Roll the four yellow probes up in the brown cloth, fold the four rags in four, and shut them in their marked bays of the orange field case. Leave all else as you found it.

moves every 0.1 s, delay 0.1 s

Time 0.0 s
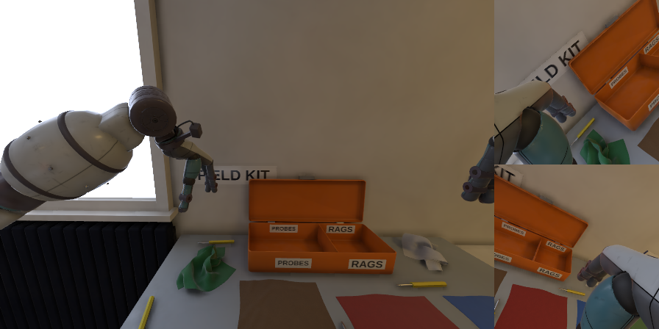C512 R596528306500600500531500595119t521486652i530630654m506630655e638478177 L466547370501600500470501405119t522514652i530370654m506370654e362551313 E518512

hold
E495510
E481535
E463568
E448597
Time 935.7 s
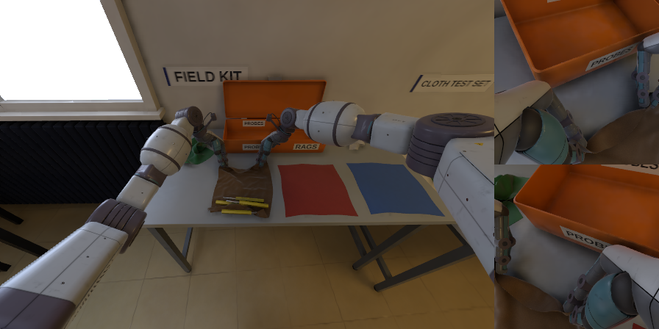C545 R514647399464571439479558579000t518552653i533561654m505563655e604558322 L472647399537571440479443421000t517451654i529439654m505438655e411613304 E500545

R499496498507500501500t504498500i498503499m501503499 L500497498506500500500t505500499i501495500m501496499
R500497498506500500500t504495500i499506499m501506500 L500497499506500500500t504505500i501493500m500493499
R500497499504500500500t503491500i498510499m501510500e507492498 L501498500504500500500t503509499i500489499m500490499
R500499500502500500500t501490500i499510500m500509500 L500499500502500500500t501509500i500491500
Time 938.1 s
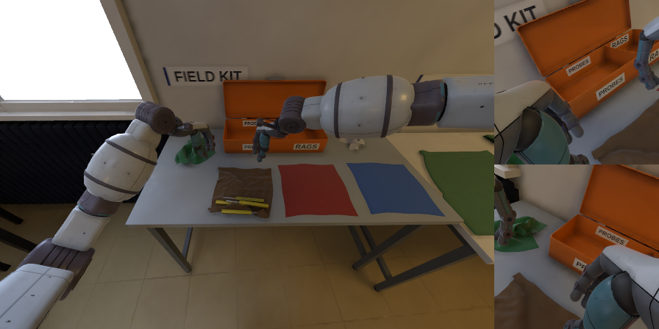C545 R510621385480597486482510598029t521533653i530583654m506583654e622529312 L456620390523597497471504404027t521466653i530418655m506418655e383619279 E500545

R488487471506500489500e490484505 L476485479514506507500t500501500
R489487474506500490500t500498500e487484506 L478486481513505506500
R490490477505499492500m500501500e487488506 L481489483511504505500
R492493483504499494500e489490505 L486492488507503503500
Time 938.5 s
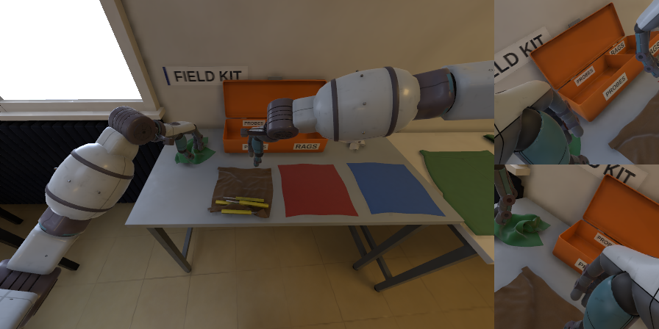C545 R506615374493600496483503599033t521531653i530585654m506585654e619523313 L446613382514598515463520409029t521466653i530417655m506417655e371618267 E500545

R495496489502500495500 L491495492505502502500
R498498495 L496498497
L499500499
hold
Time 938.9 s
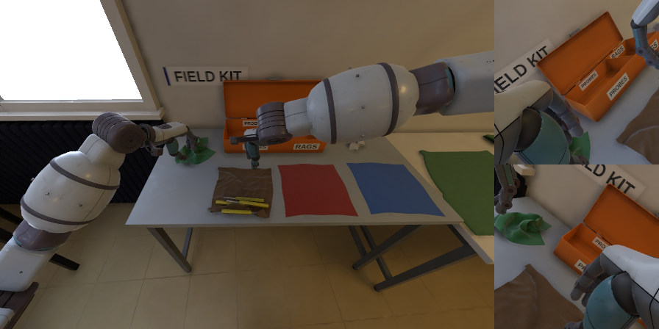C545 R504613369500600500483500599034t521531653i530585654m506586654e616520315 L442611378511597523459526412029t521467653i530417655m506417655e365617260 E500545

hold
hold
Rt500496501i499506502m500496498
Rt500484502i497520503m501481486
Rt501471502i495529502m502470463
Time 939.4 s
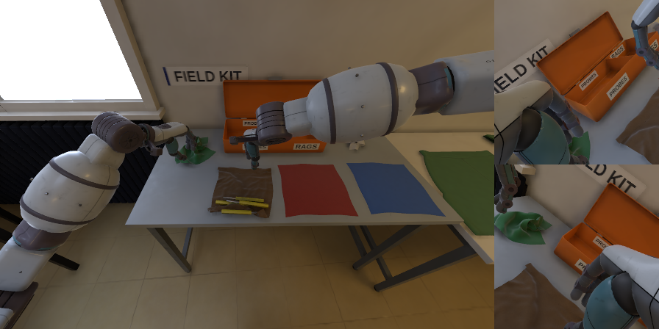C545 R504613369500600500483500599036t521530653i530587655m506585654e615520315 L442611378512597523459526412029t521467653i530417655m506417655e365616260 E500545

Rt501468499i493535496m502478455
Rt501472496i495524495m502491463
Rm501497481
Rm500497491
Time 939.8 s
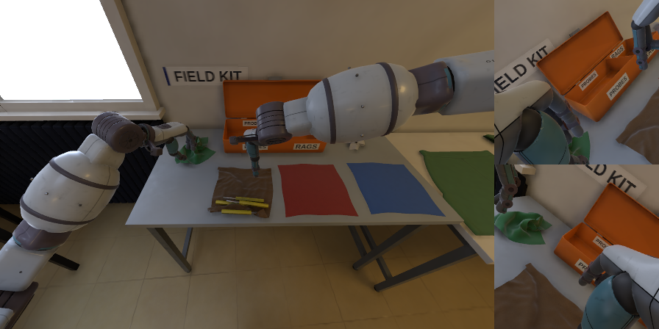C545 R504613369500600500483500599076t522494654i522626654m508555605e615520315 L442611378512597523459526412029t521467653i530417655m506417655e365616260 E500545

Rm500499493
Rm500501495
Rt500501501i500498501
R500501498501500500500
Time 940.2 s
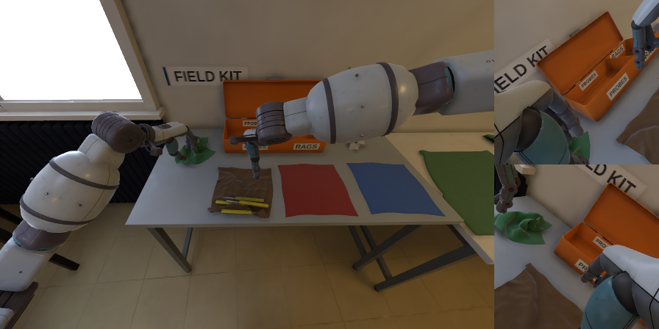C545 R504613369500600500483500599085t522486652i522630653m509554594e615520315 L442611378512597523459526412029t521467653i530417655m506417655e365616260 E500545

R500503496501501500500t500504501
R499506494501502500500i500498501
R498508493502503500500i500493501
R498510491502503500500t500505501i500496501
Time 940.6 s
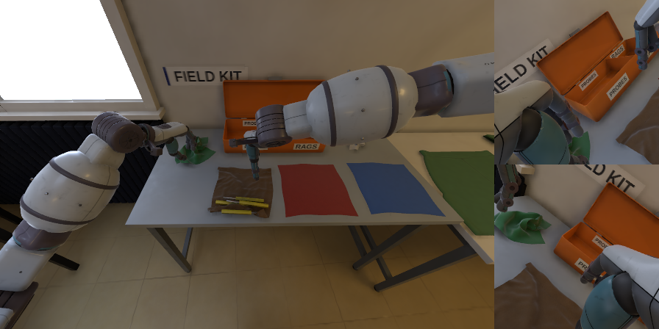C545 R504614368500600501484499599081t522489653i522628653m509554593e615521315 L442611378512597523459526412029t521467653i530417655m506417655e365616260 E500545

R498510489502504500500t499507501i499497500
R499511488502504500500t499509501i499500499
R498512488503504500500t500508500i500499499
R499512489503504499500i500497498e494506505
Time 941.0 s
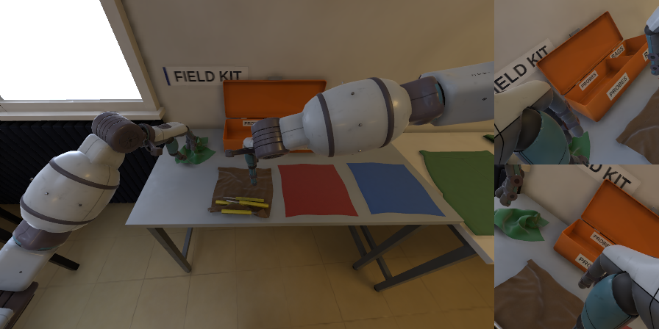C545 R503618363499600504489496599067t521497655i521616657m509554593e614524316 L442611378512597523459526412029t521467653i530417655m506417655e365616260 E500545

R498511489502504499500t500503499i500498498
R498511489502504500500t500506499
R497512488502503500500t500509500i500497499
R498511489503503500500t500509498i500493500
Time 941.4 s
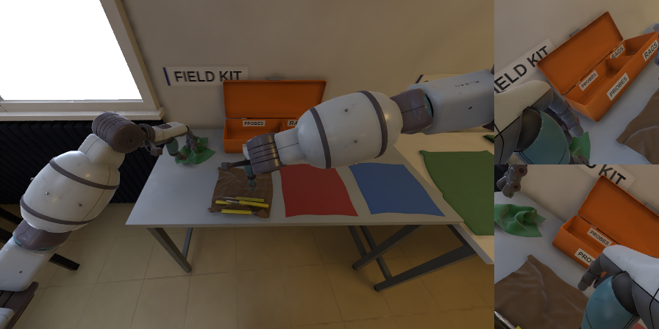C545 R502623359500600507495493600058t521504654i522611655m509554593e612528318 L442611378512597523459526412029t521467653i530417655m506417655e365616260 E500545

R498511489503504500500t501509492i500491495
R499512489502504500500t501508488i501490489e492509505
R498511488502504499500t501504492i502491485e491509506
R498511489502504499500t501504491i501496492e490510506
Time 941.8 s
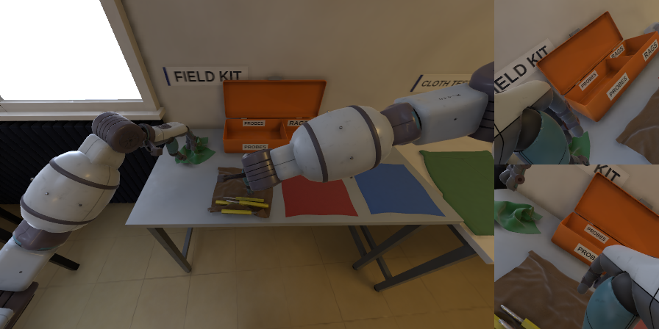C545 R502627355500599511500489599039t523517646i522600649m509554593e609533320 L441611378511597523459526412029t521467653i530417655m506417655e365616260 E500545

R497512488502504500500t501507490i501496492e489511506
R498511489503504500500i501496495
R498511489503504500500t500506496i501494496
R498510490502503499500t500507499
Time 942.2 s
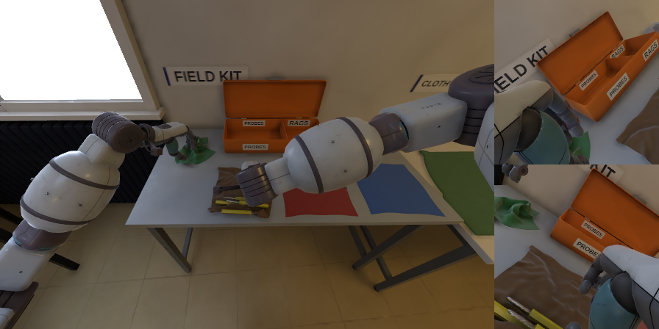C545 R501632350501599515506485599028t524525634i524592637m509554593e606537322 L442611378511597523459526412029t521467653i530417655m506417655e365616260 E500545

R499508492501503499500t501508500i501495499
R499506494501502500500i501494500
R499504497501501500500t500501500
R500502499
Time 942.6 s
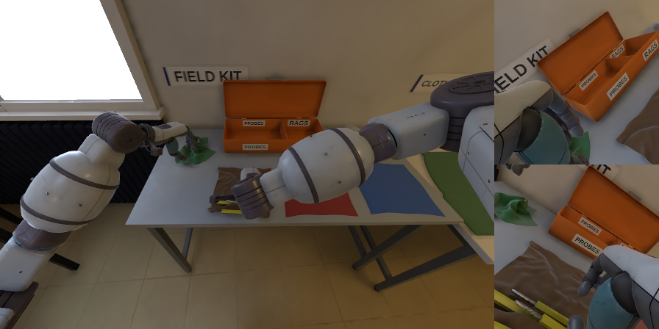C545 R500635347502599517510483598017t524533633i525586635m509554593e603541323 L442611378511597523459526412029t521467653i530417655m506417655e365616260 E500545

Rt499500500
Rt500499499i500497499m500500499
Rt500498500i500499500m499500500
Rt500501500i500501500m500500501
Ri500501500m500500501
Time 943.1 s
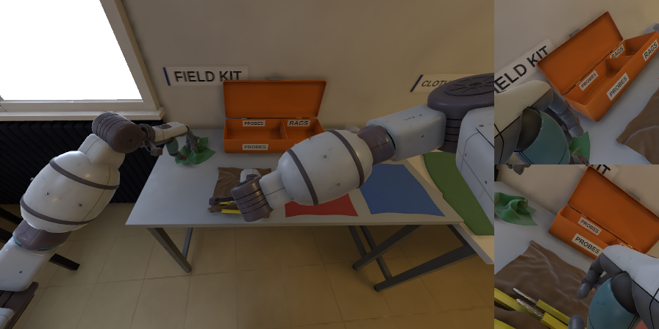C545 R500636347502598517510482598016t524532633i526582635m508554593e602542324 L442611378512597523459526412029t521467653i530417655m506417655e365616260 E500545

hold
hold
R501503500
R501506499501500500500t500501500i500499500
R502511499502500500500e497506501
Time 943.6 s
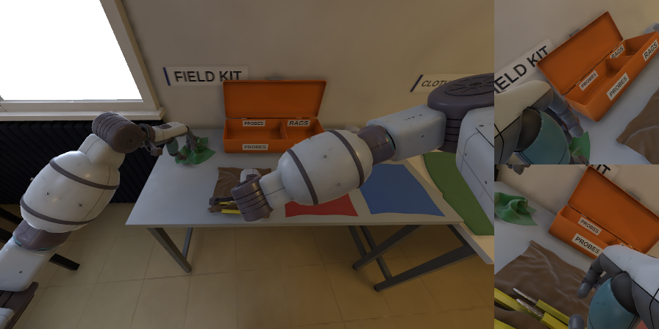C545 R500636347502598518510482598014t524533633i526583635m508554593e602542324 L442611378512597523459526412029t521467653i530417655m506417655e365617260 E500545

R503514499503500500500t500501500i500499500e497508501
R505518500503501500500t500502499i500498499m500500499e497512501
R506521499504500500500t500501500i500499500e498516500
R505520500504500500500t500501500i500499500e498515500
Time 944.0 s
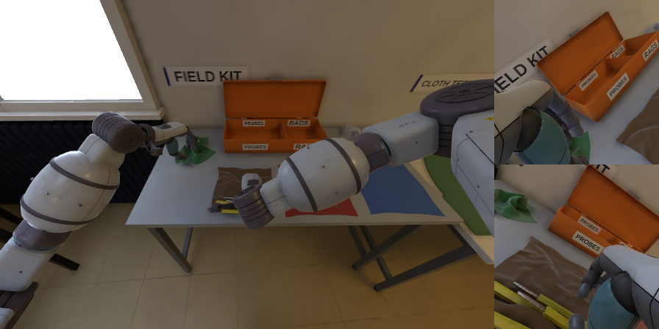C545 R502642347502598521511479597012t524535633i526581635m508554593e601547324 L442611378512597523459526412029t521467653i530417655m506417655e365617260 E500545

R504517499503500499500t501503499i501496499m500500497e498512500
R503513499502500499500t500501500i500500501m500500501e498510500
R502509499502500500500t500499501i500501501m500500501e499507500
hold
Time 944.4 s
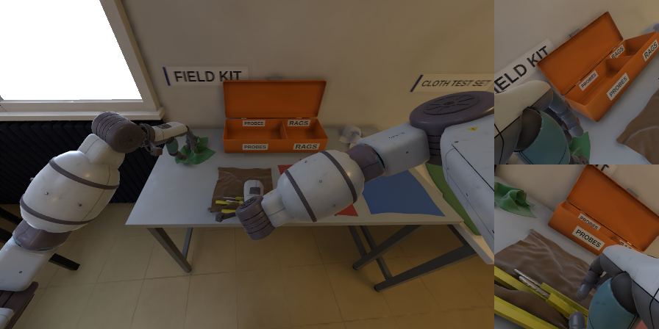C545 R503648347503597525510475596009t524537632i526579635m508554591e601551324 L441611378511597523459526412029t521467653i530417655m506417655e365616260 E500545

Rt500499500
R500500501
hold
hold
hold
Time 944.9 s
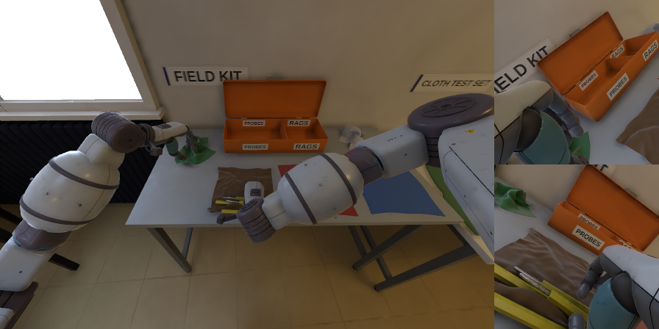C545 R504649347503597526510474596011t524535633i526581636m508554593e601551324 L442611378512597523459526412029t521467653i530417655m506417655e365616260 E500545

R500501500
R500503500
R501504500
R501505500
R500505500
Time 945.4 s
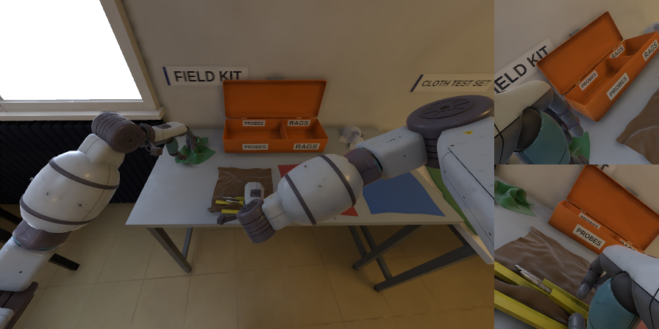C545 R504651347503596526510474596011t524536633i526581636m508554593e601552324 L442611378512597523459526412029t521467653i530417655m506417655e365616260 E500545

R500505499
R500499500t500499501
hold
hold
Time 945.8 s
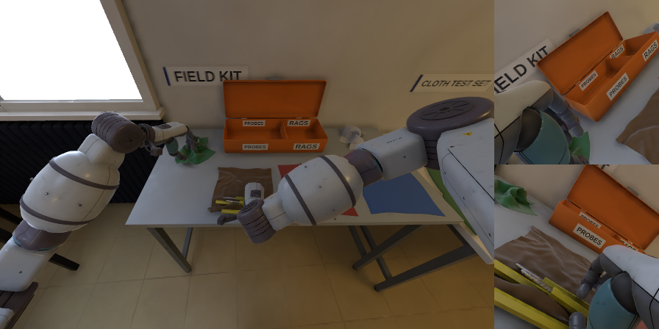C545 R504651347502597526510474596011t524536633i526581636m508554593e601553324 L442611378512597523459526412029t521467653i530417655m506417655e365616260 E500545

R500501500
hold
hold
hold
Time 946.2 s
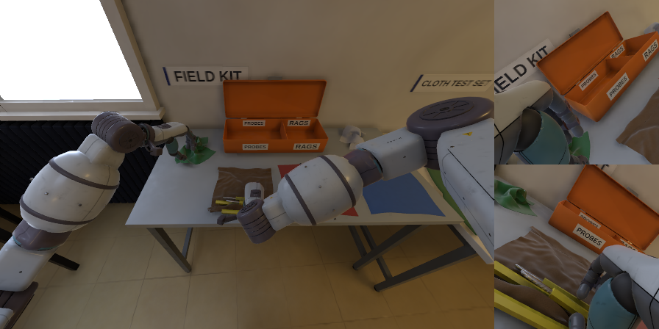C545 R504651347503597526510474596011t524536633i526581636m508554593e601553324 L442611378512597523459526412029t521467653i530417655m506417655e365616260 E500545

R503499500t500501500i500499499
R506499500499500500500
R508500500i500499500
R507501500
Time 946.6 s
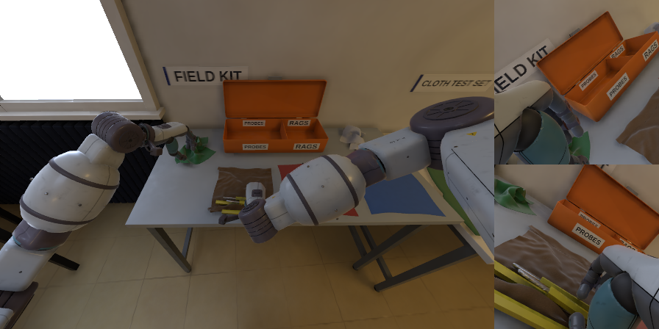C545 R505650347503597525510475596010t524536633i526580635m508554593e602552323 L442611378512597523459526412029t521467653i530417655m506417655e365616260 E500545

R504501500
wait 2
R500500500
R500501500
R500502500
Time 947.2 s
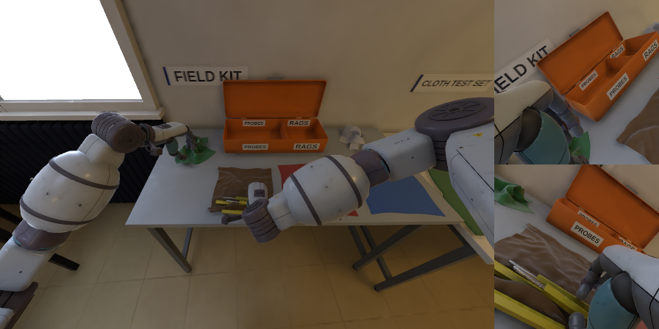C545 R507651347503597525510475596010t524536633i526580635m508554593e604552322 L442611378512597523459526412029t521467653i530417655m506417655e365616260 E500545

R500504500
R500504500e496501501
R500504500
R500499500
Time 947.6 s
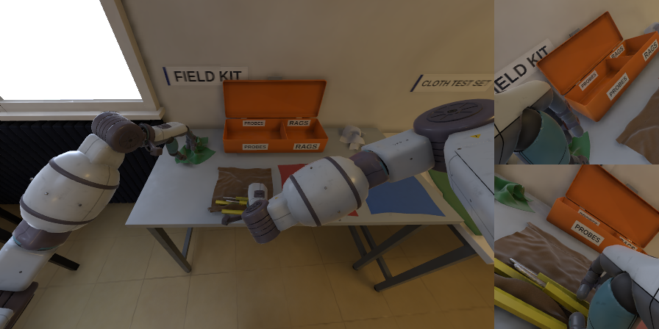C545 R507652347503597525510475596010t524537633i526580635m508554593e604553322 L442611378511597523459526412029t521467653i530417655m506417655e365616260 E500545

R500499500
hold
hold
hold
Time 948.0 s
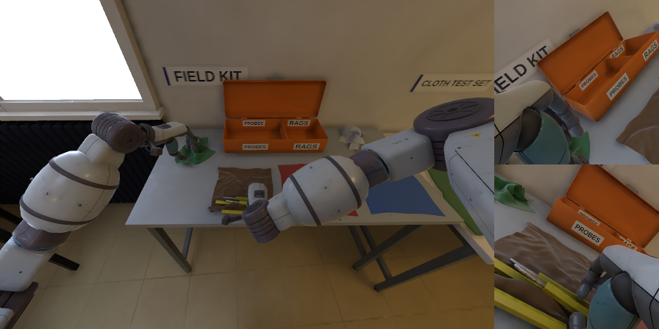C545 R507652347503597525510475596010t524537633i526580635m508554593e604553322 L442611378512597523459526412029t521467653i530417655m506417655e365616260 E500545

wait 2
R500500502501500499500
R500500503
R499501503
R499501503
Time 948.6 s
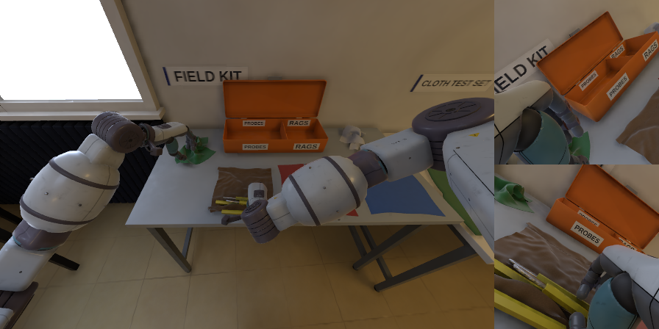C545 R507652347503597526510474596010t524537633i526580635m508554593e603553323 L442611378512597523459526412029t521467653i530417655m506417655e365616260 E500545

R499502502
R500503502501500500500
R500500500500500500500
R500499500500500500500
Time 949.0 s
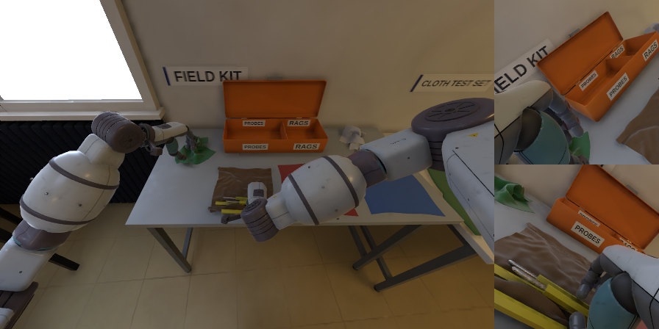C545 R506652348503596526510474596009t524537633i526580635m508554593e603553323 L442611378512597523459526412029t521467653i530417655m506417655e365616260 E500545

R500500500
hold
hold
hold
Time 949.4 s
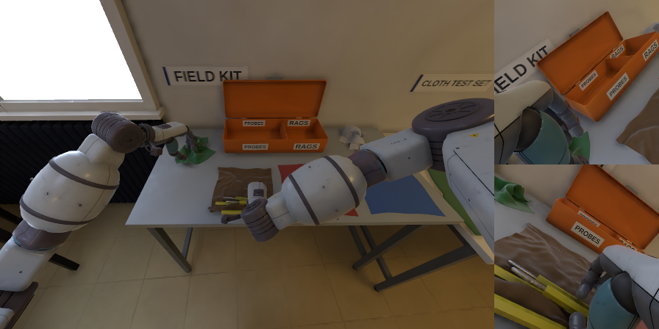C545 R507652348503597526510474596009t524537633i526580635m508554593e603553322 L442611378512597523459526412029t521467653i530417655m506417655e365616260 E500545

Rt500500501
R500500501499500500500
R500500501498500501500
R501500501497500501500
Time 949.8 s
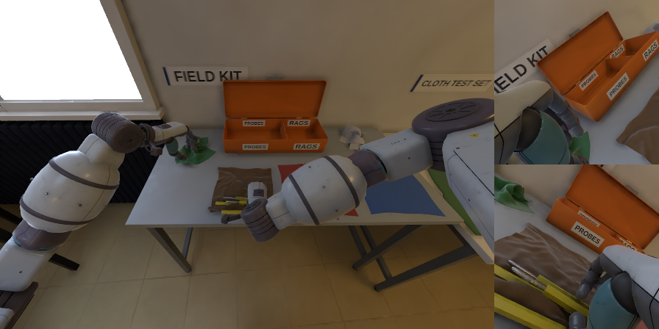C545 R506652348503597525510475596009t524537634i526580635m508554593e604553322 L442611378512597523459526412029t521467653i530417655m506417655e365616260 E500545

R501500501496500501500
R500500502496500501500
R500501502496500500500
R500502501497500500500
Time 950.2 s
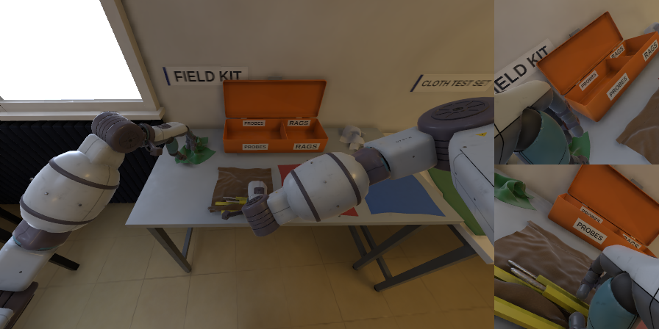C545 R507652348502598521510479597009t524537634i526580635m508554593e605552322 L442611378512597523459526412029t521467653i530417655m506417655e365616260 E500545

R500502501497500501500
hold
R500500500501500500500t500500499
hold
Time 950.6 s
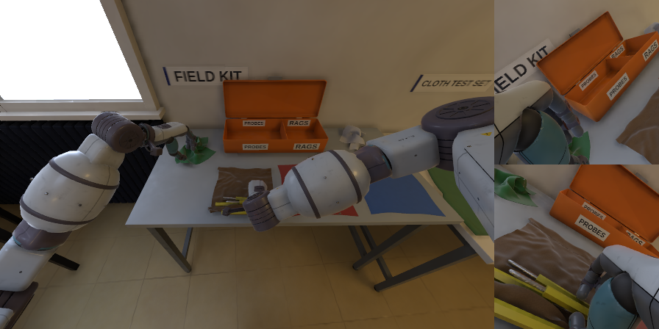C545 R507652349501599517511483598009t524537634i526579635m508554593e606551321 L442611378512597523459526412029t521467653i530417655m506417655e365616260 E500545

hold
hold
hold
Ri499501500
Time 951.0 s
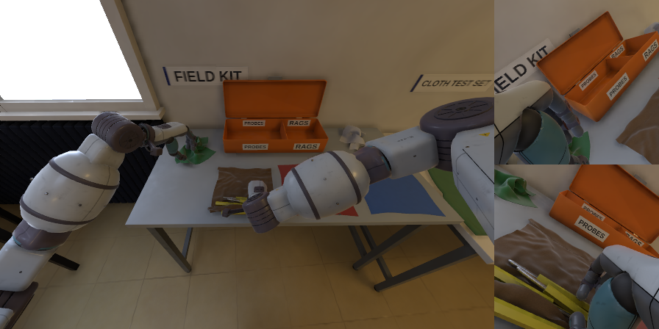C545 R506652348502598518510482598009t524537633i526579635m508554593e606552321 L442611378512597523459526412029t521467653i530417655m506417655e365616260 E500545

R500500500499500500500t500502500i500498500
Rt500504500i500495500
hold
Rt500503500i500495500
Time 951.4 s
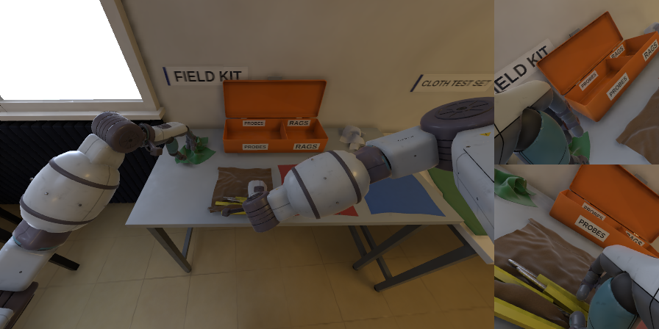C545 R506652348502598517510483598007t524539633i526578635m508554593e606552321 L442611378512597523459526412029t521467653i530417655m506417655e365616260 E500545

Rt500502500i500495500
Rt500502500i500495500
Rt500503500i500495500
Rt500504500i500495500
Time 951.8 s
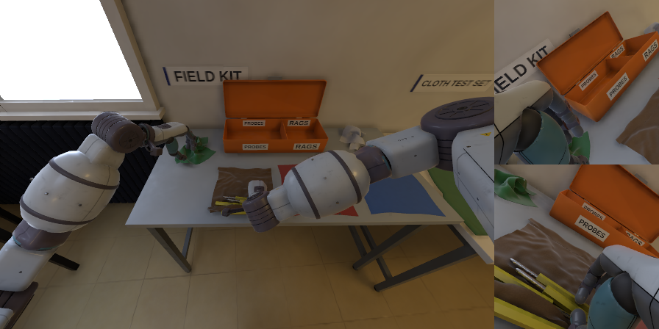C545 R506652348502598517510483598000t524542633i527571635m508554593e606552321 L442611378512597523459526412029t521467653i530417655m506417655e365616260 E500545

Rt500499500i500500501
Rt500501499i500499499m500500499
Rt501502498i501498498m500500497
Rt501504499i501496498m500499496
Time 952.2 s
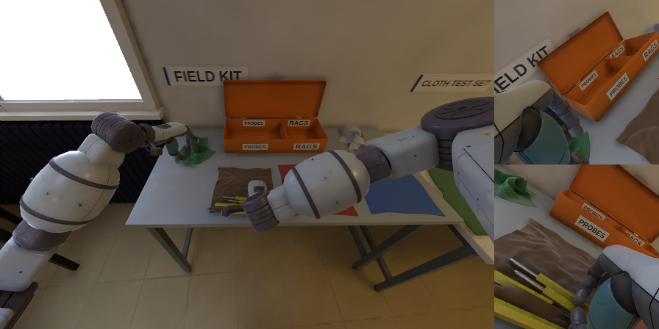C545 R506652348502598517510483598000t524543633i527569635m508554592e606552321 L442611378512597523459526412029t521467653i530417655m506417655e365616260 E500545

Rm500500496
Rm500500496
hold
Rm500500498
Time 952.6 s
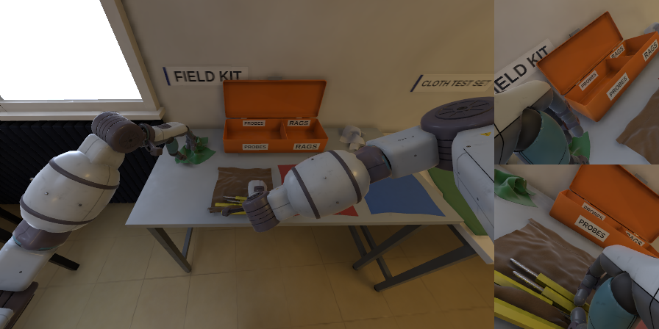C545 R506652348502598517510483598000t524544633i528568635m508554587e606552321 L442611378512597523459526412029t521467653i530417655m506417655e365616260 E500545

hold
hold
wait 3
R501500500
R501497500t500503499i500498499
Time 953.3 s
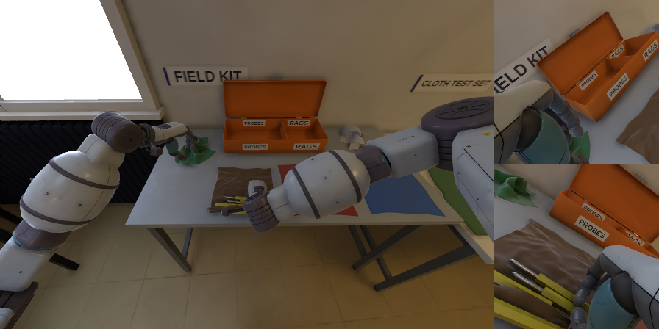C545 R506652348502598517510483598000t524544633i528568635m508554585e606552321 L442611378512597523459526412029t521467653i530417655m506417655e365616260 E500545

R500494500499500500500t500501500i500499500
R499492499498499500500t500498501i500503501m500500501
R497490496498499500500t500494501i499508501m500500503
R496490493497499500500t500498500i499504500m500500506
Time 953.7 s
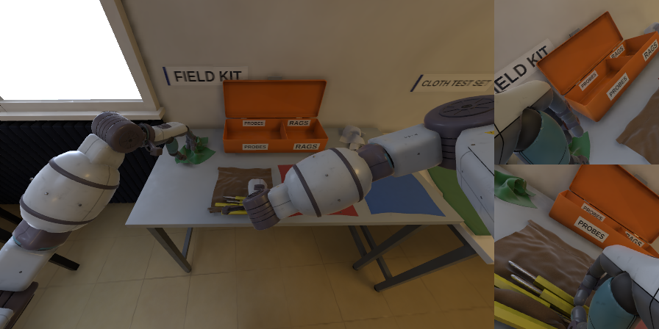C545 R507650348502599516510484598000t524545633i528567635m508554586e607550321 L442611378512597523459526412029t521467653i530417655m506417655e365616260 E500545

R495490491497499500500t500497500i499505500
R495491491497499500500t500499500i500502500e498491502
R494493491497499500500t500496500i500505500m500500502
R493495490497499500500t500499500i500501500
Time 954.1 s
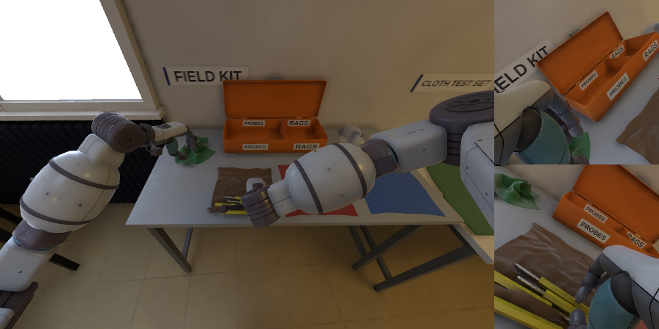C545 R505646345501599512509488599003t524541633i527574635m509554591e607548321 L442611378512597523459526412029t521467653i530417655m506417655e365616260 E500545

R492498488496499500500t500496500i499504500
R493499489t500498500i500501500
R494500490497499500500t500495500i499505500
R494500492t500499500i500502500
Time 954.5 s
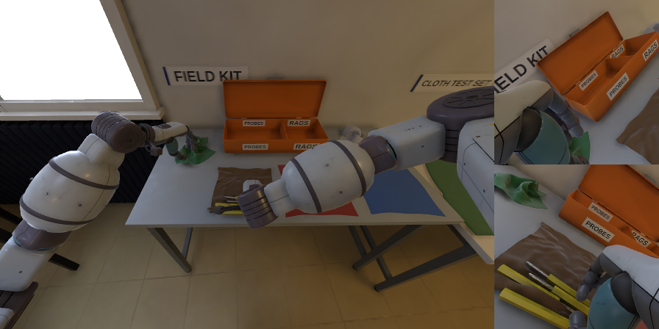C545 R502645340501600508507492599008t524538633i526578635m509554593e605547322 L442611378511597523459526412029t521467653i530417655m506417655e365616260 E500545

R496500494498500501500t500498500i499503500
R497500496e497498501
R499500498499500500500
hold
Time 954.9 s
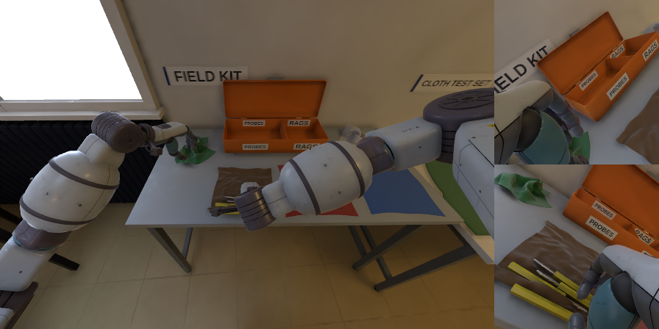C545 R500645337500600506507494600012t524535633i526581635m509554593e604548323 L442611378512597523459526412029t521467653i530417655m506417655e365616260 E500545

hold
hold
hold
R500501500
R500503500500499500500
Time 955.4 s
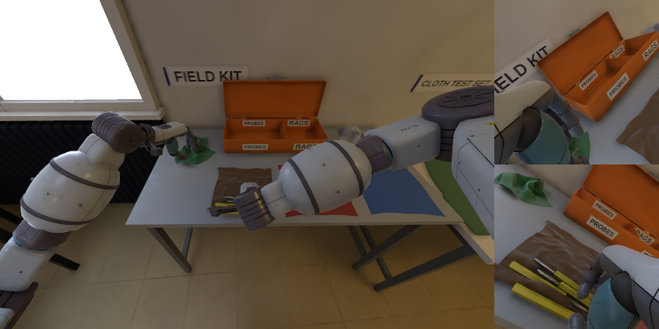C545 R500645337501600505507495600012t524535633i526582635m509554593e603547323 L442611378512597523459526412029t521467653i530417655m506417655e365616260 E500545

R499506500500498500500
R499508500500498500500
R500510500500497500500
R500511500500497500500
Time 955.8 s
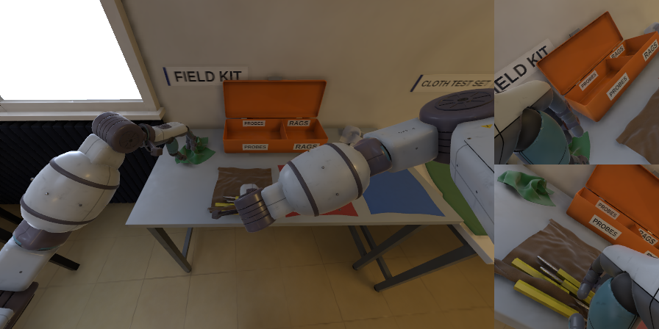C545 R500648337501600505504495600012t524535633i526582635m509554593e603548323 L442611378512597523459526412029t521467653i530417655m506417655e365616260 E500545

R500510499500497501500t500501500i500499500
R500509499500498501500e500503500
R500507500
R499504500500499500500
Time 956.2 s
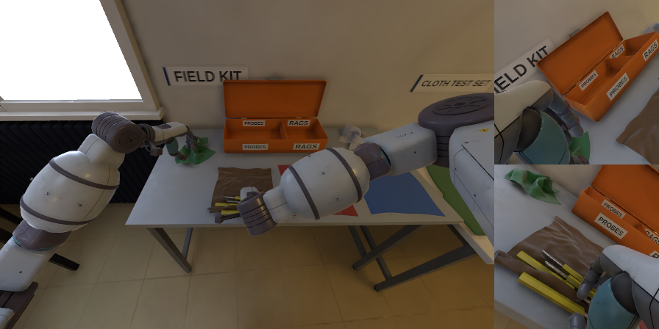C545 R500651337500600505501495600011t524536633i526581635m509554593e604550322 L441611378511597523459526412029t521467653i530417655m506417655e365616260 E500545

R499502500
hold
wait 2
R500501499
R500502499
